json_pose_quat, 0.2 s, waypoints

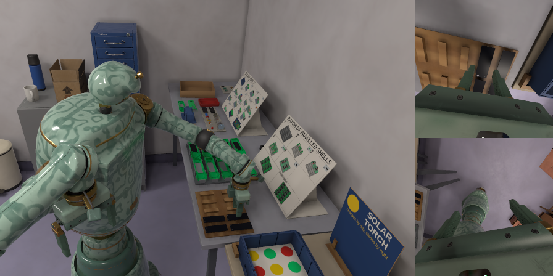R 238 -364 317, 1 1 -100, -43 -90 -1, 110. L 541 106 57, 0 1 -100, 41 -91 0, 40. Base. Camera 601 -789 895, -19 84 -51, 97 25 6
{"right": {"position": [0.238, -0.364, 0.317], "rotation": [0.005, -0.975, 0.220, -0.006], "gripper": 0.110}, "left": {"position": [0.541, 0.106, 0.057], "rotation": [0.003, -0.978, -0.208, -0.002], "gripper": 0.040}, "base": [0.000, 0.000, 0.000]}

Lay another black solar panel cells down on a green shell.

{"left": {"position": [0.542, 0.107, 0.054], "rotation": [0.003, -0.978, -0.207, -0.003]}}
